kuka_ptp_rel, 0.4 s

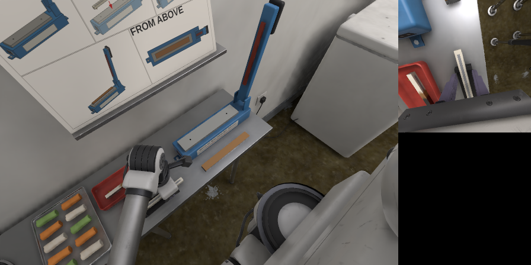R joints -94 93 80 140 80 95 44, 520 127 33, 0 0 -100, -100 0 0, 34. Torso joints 519. Base. Camera 293 134 646, 45 -30 -84, -63 -78 -6

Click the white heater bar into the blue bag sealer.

PTP_REL {A1 0.01, A2 -0.02, A3 0.05, A4 -0.01, A5 0.04, A6 -0.03, A7 0.00}
GRIP(0.0)
